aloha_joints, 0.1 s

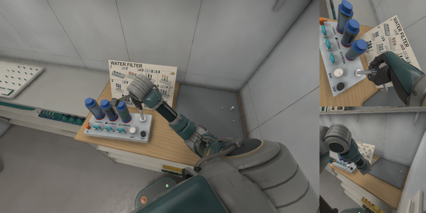R joints 21 17 -23 118 11 -104 23, 489 -104 207, -14 -8 -99, 99 6 -14, 14, tips 14 32 124, 23 58 125, 6 62 126, -10 43 56, -22 42 51. Torso joints 829. Base. Head -27 56. Camera 117 -35 739, 50 -25 -83, -45 -89 0
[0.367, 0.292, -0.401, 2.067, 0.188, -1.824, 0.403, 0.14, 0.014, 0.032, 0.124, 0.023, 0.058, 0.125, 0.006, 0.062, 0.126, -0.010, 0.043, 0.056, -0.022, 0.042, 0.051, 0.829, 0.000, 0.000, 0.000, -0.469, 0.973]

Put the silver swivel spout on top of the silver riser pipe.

[0.368, 0.293, -0.401, 2.067, 0.189, -1.824, 0.403, 0.00, 0.015, 0.045, 0.120, 0.022, 0.054, 0.123, 0.005, 0.055, 0.123, -0.011, 0.043, 0.056, -0.021, 0.041, 0.051, 0.829, 0.000, 0.000, 0.000, -0.468, 0.972]
